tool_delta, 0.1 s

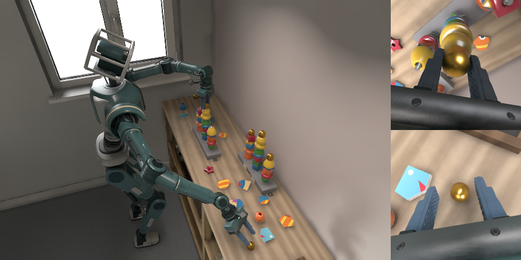R 200 1093 625, 59 72 -37, -53 0 -85, 49. L 37 879 1312, 0 100 0, 54 0 84, 32. Base. Camera 1166, -2 63 78, 100 3 0

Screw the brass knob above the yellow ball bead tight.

R500500500 L500500498500500493510
